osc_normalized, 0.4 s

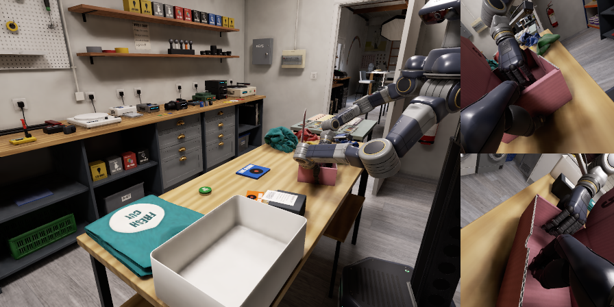R 415 -66 817, 1 -1 -100, 20 98 0, 0, tips 13 45 123, 22 50 125, 4 50 125, -12 51 121, -28 53 109. L 429 68 820, -18 -19 -96, 5 98 -21, 5, tips 17 -42 123, 21 -62 125, 4 -61 124, -12 -61 121, -28 -63 109. Base. Camera 384 1221 1336, 36 -87 -33, -93 -38 -1

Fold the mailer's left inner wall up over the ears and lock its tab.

[0.001, -0.008, -0.001, 0.000, 0.000, 0.000, 0.99, -0.016, -0.092, 0.035, 0.010, 0.049, 0.025, -0.009, 0.026, 0.013, 0.000, 0.000, 0.000, 0.000, 0.000, 0.000, 0.001, -0.006, 0.000, 0.000, 0.000, 0.000, 0.99, 0.000, 0.000, 0.000, 0.000, 0.000, 0.000, 0.000, 0.000, 0.000, 0.000, 0.000, 0.000, -0.007, 0.004, 0.000, 0.000, 0.038, -0.022]
